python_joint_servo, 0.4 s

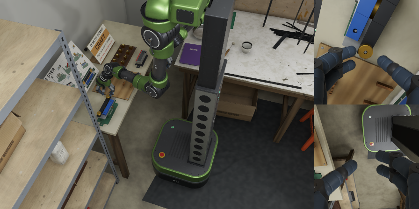R joints -76 -37 136 -39 -87 -107, 195 -77 1051, 0 0 -100, -100 -1 0, 27, tips 0 -22 146, 12 21 147, -12 22 146. L joints -18 0 82 -31 -53 -128, 508 128 899, 0 0 -100, 93 36 0, 31, tips 0 25 145, 12 -23 147, -12 -23 147. Torso joints 840. Base. Camera -238 1089 2369, 23 -54 -81, -94 -34 -4
right.servo_j([-1.327, -0.650, 2.370, -0.676, -1.521, -1.862])
right.gripper.move(0.027)
right.move_thumb(0.000, -0.022, 0.146)
right.move_index(0.012, 0.021, 0.147)
right.move_middle(-0.012, 0.022, 0.146)
left.servo_j([-0.322, 0.005, 1.433, -0.541, -0.931, -2.235])
left.gripper.move(0.031)
left.move_thumb(0.000, 0.025, 0.145)
left.move_index(0.012, -0.023, 0.147)
left.move_middle(-0.012, -0.023, 0.147)
torso.move(0.840)
base.move(0.000, 0.000, 0.000)

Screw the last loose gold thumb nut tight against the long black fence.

right.servo_j([-1.329, -0.650, 2.370, -0.676, -1.522, -1.860])
right.move_thumb(0.000, -0.022, 0.145)
left.servo_j([-0.336, -0.048, 1.561, -0.522, -1.004, -2.267])
left.gripper.move(0.057)
left.move_thumb(0.000, 0.041, 0.145)
left.move_index(0.012, -0.040, 0.147)
left.move_middle(-0.012, -0.041, 0.147)
